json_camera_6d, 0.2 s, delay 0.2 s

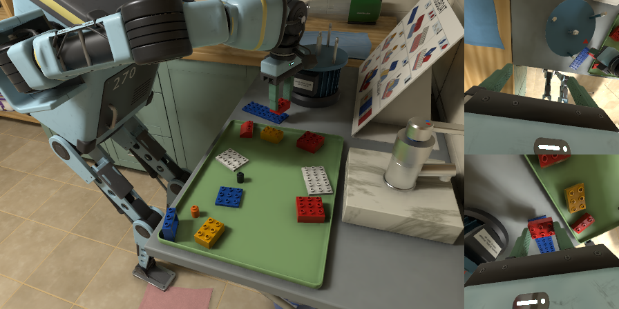R 125 -138 811, 5 77 63, -68 49 -55, 46. L 177 -477 846, 5 77 63, -40 60 -69, 110. Camera 475, -5 -77 -63
{"right": {"position": [0.125, -0.138, 0.811], "rotation": [0.735, 0.403, -0.545, -0.677, 0.490, -0.549], "gripper": 0.046}, "left": {"position": [0.177, -0.477, 0.846], "rotation": [0.913, 0.219, -0.344, -0.404, 0.595, -0.694], "gripper": 0.110}}

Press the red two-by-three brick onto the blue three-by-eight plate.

{"right": {"position": [0.127, -0.135, 0.831], "rotation": [0.766, 0.378, -0.520, -0.641, 0.507, -0.576], "gripper": 0.036}, "left": {"position": [0.177, -0.477, 0.845], "rotation": [0.913, 0.219, -0.344, -0.405, 0.595, -0.694], "gripper": 0.110}}
